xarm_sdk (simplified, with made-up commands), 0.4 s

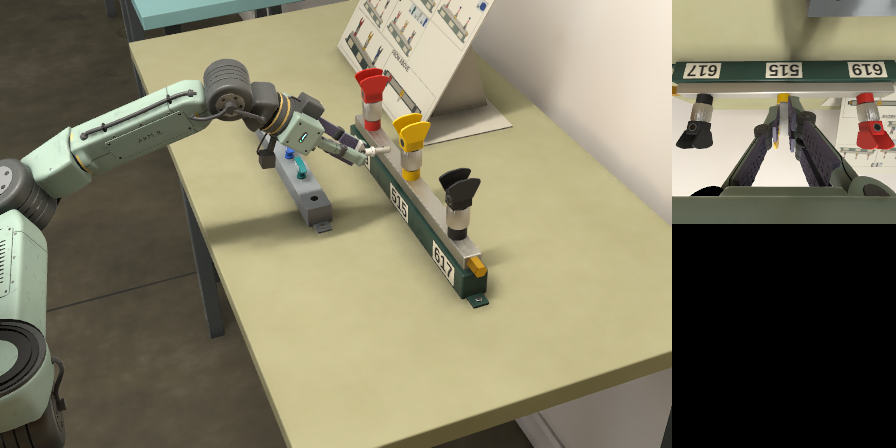R 799 290 145, 77 -2 -64, 3 100 0, 10. Base. Camera 386 -838 921, 25 75 -61, 94 -35 -5
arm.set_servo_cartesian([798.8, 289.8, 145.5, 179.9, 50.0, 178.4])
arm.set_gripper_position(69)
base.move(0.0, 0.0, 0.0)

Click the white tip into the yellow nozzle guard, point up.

arm.set_servo_cartesian([810.9, 283.7, 147.5, 180.2, 55.1, 182.7])
arm.set_gripper_position(0)
